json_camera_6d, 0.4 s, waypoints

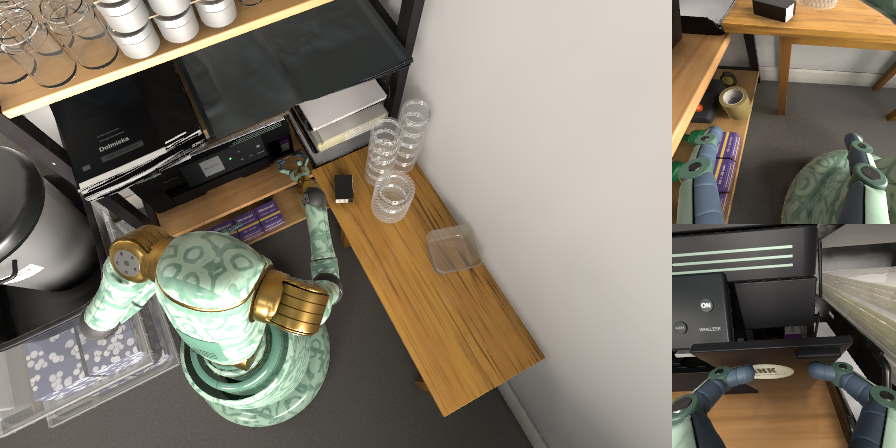R -138 -202 1147, -45 -77 45, 89 -42 16, 33, tips 0 -24 85, 0 20 85. L -259 44 1109, 73 -13 67, 45 84 -32, 83, tips 0 50 96, 0 -49 97. Camera 1131, 0 -36 -93
{"right": {"position": [-0.138, -0.202, 1.147], "rotation": [-0.065, -0.474, -0.878, 0.891, -0.424, 0.163], "gripper": 0.033, "thumb": [0.000, -0.024, 0.085], "index": [0.000, 0.020, 0.085]}, "left": {"position": [-0.259, 0.044, 1.109], "rotation": [0.517, -0.533, -0.670, 0.446, 0.836, -0.320], "gripper": 0.083, "thumb": [0.000, 0.050, 0.096], "index": [0.000, -0.049, 0.097]}}

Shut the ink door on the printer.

{"right": {"position": [-0.164, -0.260, 1.143], "rotation": [-0.056, -0.453, -0.890, 0.890, -0.426, 0.161], "gripper": 0.026, "thumb": [0.000, -0.024, 0.084], "index": [0.000, 0.011, 0.085]}, "left": {"position": [-0.259, 0.043, 1.109], "rotation": [0.517, -0.533, -0.670, 0.446, 0.836, -0.320], "gripper": 0.083, "thumb": [0.000, 0.050, 0.096], "index": [0.000, -0.049, 0.097]}}
